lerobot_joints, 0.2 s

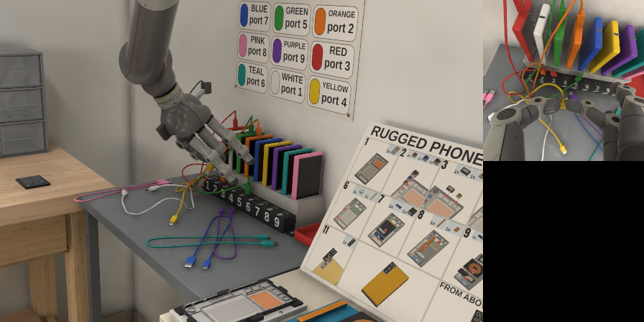R joints 48 68 52 113 67 -56 23, 684 -103 118, 53 -21 -82, -24 -97 9, 7, tips 0 -17 158, 30 95 176, 0 13 161, -30 95 176. Torso joints 918. Base. Camera -263 -810 473, 80 53 -29, 56 -83 4
{"j1.pos": 48.5, "j2.pos": 68.1, "j3.pos": 51.7, "j4.pos": 112.5, "j5.pos": 67.2, "j6.pos": -56.2, "j7.pos": 22.7, "grip.pos": 5, "thumb_x.pos": 0.0, "thumb_y.pos": -16.8, "thumb_z.pos": 158.4, "index_x.pos": 30.3, "index_y.pos": 94.6, "index_z.pos": 176.2, "middle_x.pos": 0.0, "middle_y.pos": 13.4, "middle_z.pos": 160.9, "ring_x.pos": -30.3, "ring_y.pos": 94.7, "ring_z.pos": 175.7, "t1.pos": 917.6, "forward.pos": 0.0, "left.pos": 0.0, "turn_left.pos": 0.0}

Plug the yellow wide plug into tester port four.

{"j1.pos": 48.2, "j2.pos": 71.9, "j3.pos": 51.4, "j4.pos": 113.6, "j5.pos": 55.8, "j6.pos": -65.3, "j7.pos": 37.2, "grip.pos": 0, "thumb_x.pos": 0.0, "thumb_y.pos": -4.9, "thumb_z.pos": 151.0, "index_x.pos": 30.3, "index_y.pos": 94.4, "index_z.pos": 176.3, "middle_x.pos": 0.0, "middle_y.pos": -6.2, "middle_z.pos": 149.0, "ring_x.pos": -30.3, "ring_y.pos": 95.2, "ring_z.pos": 175.7, "t1.pos": 918.2, "forward.pos": 0.0, "left.pos": 0.0, "turn_left.pos": 0.0}
